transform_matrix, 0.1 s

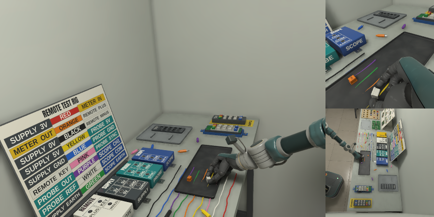R 378 -498 18, 47 -49 -73, -72 -69 0, 14, tips 15 27 124, 15 67 125, 7 44 74, -10 40 66, -22 40 59. Base. Camera 1067 -65 561, -70 -64 -32, -65 76 -10
matrix: 0.504 -0.724 0.471 0.378 -0.531 -0.690 -0.492 -0.498 0.681 -0.003 -0.732 0.018; gripper: 0.014; thumb: 0.015 0.027 0.124; index: 0.015 0.067 0.125; middle: 0.007 0.044 0.074; ring: -0.010 0.040 0.066; little: -0.022 0.040 0.059
base: 0.000 0.000 0.000

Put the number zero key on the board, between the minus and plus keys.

matrix: 0.504 -0.724 0.471 0.378 -0.532 -0.690 -0.491 -0.498 0.681 -0.002 -0.733 0.017; gripper: 0.008; thumb: 0.015 0.031 0.124; index: 0.015 0.063 0.125; little: -0.021 0.040 0.059
